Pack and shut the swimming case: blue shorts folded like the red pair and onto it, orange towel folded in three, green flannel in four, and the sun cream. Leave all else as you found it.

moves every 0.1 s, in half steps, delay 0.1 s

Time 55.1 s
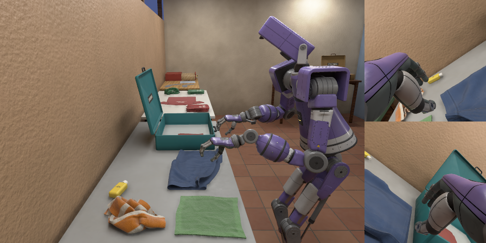C516 R561628638448585510415447503043t515518624i521575626m504576625r488576622e670607673 L529628543444583502583556496043t514482624i521424625m504424625r488424622e643624515

R456534503496500489500t501511498i500494499m500497499r500496500 L455532500500500487500t501489498i500505499m500503499r500505500
R445540504495500487500t500504500i500496500m500495500 L446540500499500484500t500496500i500505500m500505500
R446540505496498485500t501512498i500493499m500496500r500494500 L447540499499500484500t501490498i500506499m500503499r500505500
R453538506496498485500t500499500i500499500m500499500r500497500 L451540500502500483500t500502501i500500501m500501501r500502500e438484494
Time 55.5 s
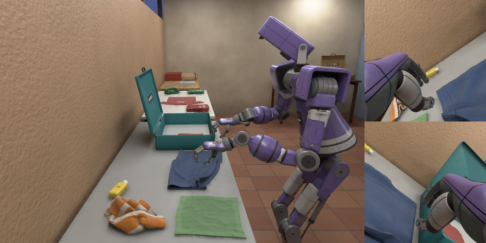C516 R553634638453588508412453504032t515525624i521571625m504573625r488573622e662609673 L521634543451587502587549496032t515475623i521428625m504427625r488428622e635623516

R452540507495498484500t500502500i500496500m500495500r500494500 L451542500501500480500t500499501i500503501m500504501r500505500e434478485
R453544506494498481500t499500501i500497500 L453544497499500479500t499500501r500505500e436476491
R457546506494498479500i500496500r500494500 L458546499500500478500t500497500i500506500m500506500r500506500e440476504
R471546504495498482500t500502500i500496500m500495500 L473546500499500479500t500495500i500507500m500506500r500504500e455482509
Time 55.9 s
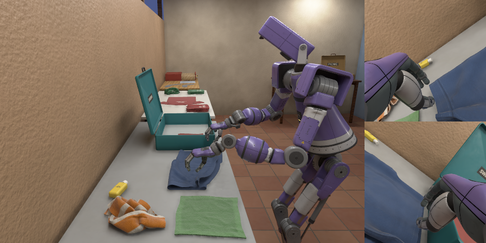C516 R542645639467594504406467504024t515528624i521566625m504567625r488566622e649609673 L510645543466594502594534496027t515474624i521432626m504432626r488434622e621618514

R486544502496498485500t500503500i500496500m500495500r500497500 L487544500500500482500m500506499r500503500e469488509
R497542501496498489500t500504500i500499500m500499500 L496542500500500487500i500502500m500502500e483494507
R502538501499500493500t501514496i500493498m500497499r500499500 L497536501499500493500t501491498i500507498m500504499r500502500e492496507
R504538502499500493500t500500501i500499500m500498500 L502536501501500494500t500499500i500501500m500502500e496498505
